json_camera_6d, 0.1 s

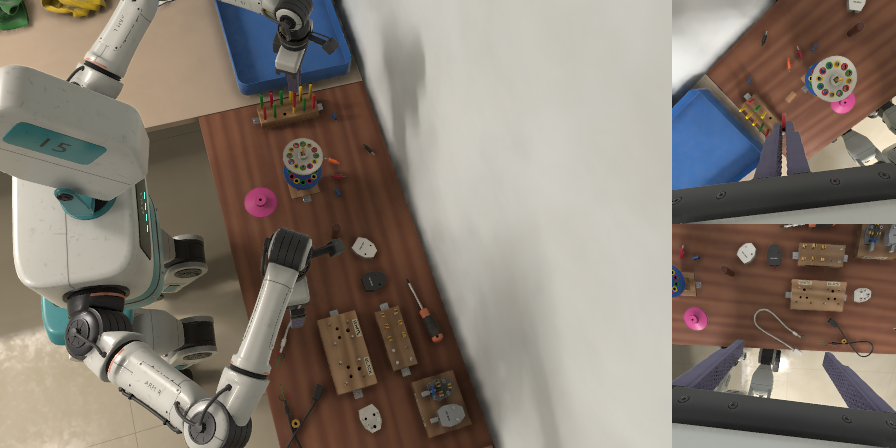R -91 134 1233, -6 36 93, 19 92 -34, 128. L -99 -333 1449, -6 36 93, -27 89 -36, 7. Base. Camera 1514, 6 -36 -93
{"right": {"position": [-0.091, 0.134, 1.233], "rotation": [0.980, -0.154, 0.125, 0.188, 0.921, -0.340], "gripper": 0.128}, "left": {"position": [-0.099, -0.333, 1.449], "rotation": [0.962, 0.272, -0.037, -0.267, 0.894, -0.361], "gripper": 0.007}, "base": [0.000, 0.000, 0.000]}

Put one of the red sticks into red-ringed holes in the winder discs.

{"right": {"position": [-0.091, 0.134, 1.233], "rotation": [0.980, -0.154, 0.125, 0.188, 0.922, -0.339], "gripper": 0.128}, "left": {"position": [-0.078, -0.301, 1.412], "rotation": [0.983, 0.185, -0.003, -0.173, 0.915, -0.363], "gripper": 0.000}, "base": [0.000, 0.000, 0.000]}
